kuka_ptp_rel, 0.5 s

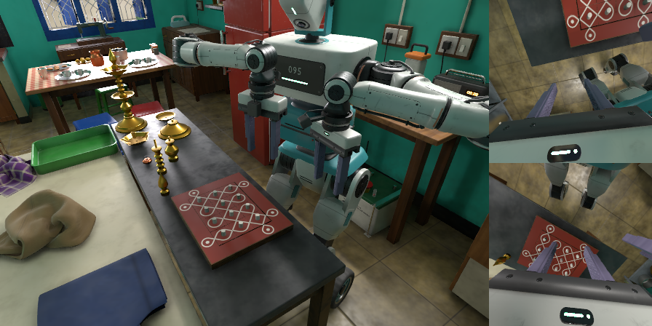R joints 104 7 -86 102 -76 93 89, 341 41 191, 1 0 -100, -13 99 0, 70. L joints 92 66 -80 140 -80 97 -123, 291 233 146, 0 0 -100, -31 -95 0, 70. Torso joints 331. Base. Camera 885 550 634, -57 -62 -55, -71 70 -5

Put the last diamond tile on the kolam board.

R: PTP_REL {A1 1.49, A2 2.90, A3 2.16, A4 6.76, A5 2.62, A6 0.63, A7 4.37}
